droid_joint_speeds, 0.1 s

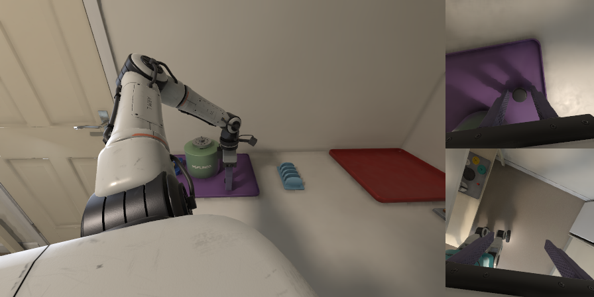R joints -11 136 37 90 -43 105 -153, 372 -334 401, 0 0 -100, 0 -100 0, 128. L joints 10 111 -47 91 -65 56 147, 281 628 23, 0 0 -100, -27 -96 0, 54. Torso joints 360. Base. Head 73 30. Camera 96 87 514, 25 83 -50, 96 -28 0

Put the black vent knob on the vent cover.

[0.00, 0.00, 0.00, 0.00, 0.00, 0.00, 0.00, 0.00, 0.00, -0.01, 0.01, -0.01, 0.00, 0.01, 0.00, 0.81, 0.000, 0.000, 0.000, 0.00, 0.00, 0.00]
